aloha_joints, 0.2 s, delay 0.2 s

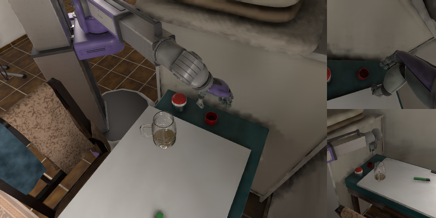R joints 70 95 195 36 -85 -75, 392 -608 151, 0 0 -100, 100 9 0, 61, tips 15 10 122, 21 85 123, 4 86 123, -13 86 119, -28 87 105. Torso joints 559. Camera 125 -1037 704, 14 62 -77, 97 -25 -3
[1.218, 1.651, 0.195, 0.623, -1.476, -1.308, 0.65, 0.015, 0.010, 0.122, 0.021, 0.085, 0.123, 0.004, 0.086, 0.123, -0.013, 0.086, 0.119, -0.028, 0.087, 0.105, 0.559]

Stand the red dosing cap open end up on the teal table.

done
